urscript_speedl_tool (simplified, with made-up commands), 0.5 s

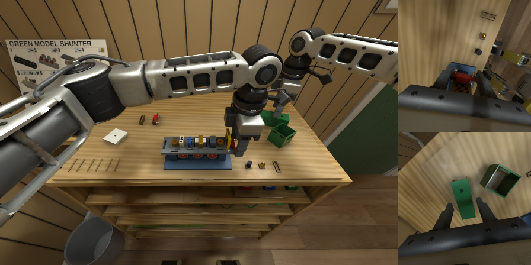R 277 313 431, 1 100 0, -34 0 -94, 54. L 105 312 268, -1 100 -1, 0 -1 -100, 55. Base. Head 0 45. Camera 394, 0 71 71, 100 0 0

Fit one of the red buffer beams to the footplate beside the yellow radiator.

right: speedl(in_tool([0.000, 0.000, 0.000, 0.00, 0.00, 0.00]), a=5)
right: rq_move(130)
left: speedl(in_tool([0.001, 0.001, 0.005, 0.00, 0.01, 0.00]), a=5)
left: rq_move(139)
set_base([0.000, 0.000, 0.000])
set_head([0.00, 0.00])
